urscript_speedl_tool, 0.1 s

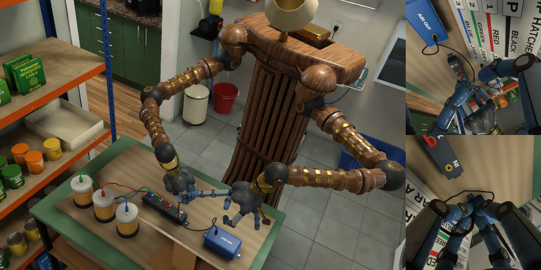R 57 1160 940, 37 93 1, 90 -36 -23, 7, tips 0 -14 178, 14 1 179, 2 12 180, -13 -2 180. L 194 1043 782, -48 87 5, -10 0 -100, 28, tips 0 24 163, 146 0 157, 0 -24 163, -147 0 157. Base. Camera 1364, 7 65 76, 99 -11 0

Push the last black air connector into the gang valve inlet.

speedl(in_tool([0.013, -0.064, 0.037, 0.60, 0.00, -0.41]), a=5) # right
rq_move(255) # right
set_thumb([-0.005, -0.019, 0.014]) # right
set_index([0.034, 0.001, 0.034]) # right
set_middle([0.000, 0.030, 0.035]) # right
set_ring([-0.034, -0.001, 0.035]) # right
speedl(in_tool([0.000, 0.000, 0.000, 0.00, 0.00, 0.00]), a=5) # left
rq_move(218) # left
set_thumb([0.000, 0.000, 0.000]) # left
set_index([0.000, 0.000, 0.000]) # left
set_middle([0.000, 0.000, 0.000]) # left
set_ring([0.000, 0.000, 0.000]) # left
set_base([0.000, 0.000, 0.00])
